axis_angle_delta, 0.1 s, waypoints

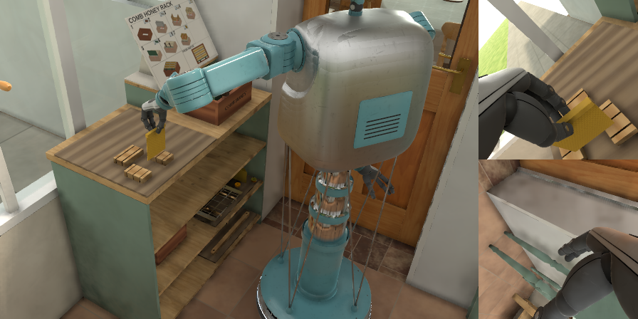R 60 -292 611, -85 -6 -52, 23 -93 -27, 96, tips 15 -12 123, 21 106 124, 4 106 125. L 295 535 965, 2 2 -100, -82 -57 -3, 7, tips 15 -35 124, 24 -57 125, 7 -57 125. Base. Camera -1049 853 1822, 74 -34 -58, -40 -91 3

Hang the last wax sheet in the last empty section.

right position: -0.1 0.0 0.1; rotation: 0.36 -0.61 0.70 0.5
left position: 3.7 -3.9 1.5; rotation: -0.40 -0.52 -0.76 0.8; gripper: 0.0; thumb: 0.1 -0.9 -0.3; index: -0.1 0.4 -0.1; middle: 0.0 0.5 -0.2
base: 0.0 0.0 0.0
